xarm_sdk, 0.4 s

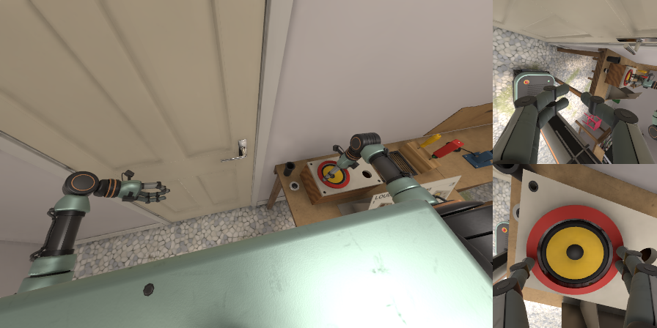R 396 -522 956, 0 0 -100, 34 -94 0, 123, tips 0 -70 145, 12 70 147, -12 70 146. L 415 254 1058, 4 -67 -75, 14 -73 66, 17, tips 0 17 145, 12 -16 147, -12 -17 147. Base. Camera 119 -15 1670, 50 -11 -86, -21 -98 0
right.set_servo_cartesian([395.9, -522.4, 955.9, -180.0, -0.2, 20.2])
right.set_gripper_position(830)
right.move_thumb(0.0, -70.5, 145.3)
right.move_index(11.5, 69.6, 146.6)
right.move_middle(-11.5, 69.9, 146.3)
left.set_servo_cartesian([414.7, 253.5, 1058.2, 138.3, 3.6, 7.9])
left.set_gripper_position(113)
left.move_thumb(0.0, 17.3, 145.0)
left.move_index(11.5, -16.5, 146.8)
left.move_middle(-11.5, -16.5, 146.8)
base.move(0.0, 0.0, 0.0)

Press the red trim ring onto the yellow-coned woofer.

right.set_servo_cartesian([394.9, -521.6, 940.9, -180.0, -0.1, 20.2])
right.set_gripper_position(838)
right.move_thumb(0.0, -70.8, 145.1)
right.move_index(11.5, 70.8, 146.5)
right.move_middle(-11.5, 70.5, 146.1)
left.set_servo_cartesian([414.2, 254.5, 1058.1, 138.3, 3.6, 7.9])
left.set_gripper_position(110)
left.move_thumb(0.0, 17.5, 145.0)
left.move_index(11.5, -16.4, 146.9)
left.move_middle(-11.5, -16.4, 146.9)
base.move(-0.1, -0.1, 0.0)
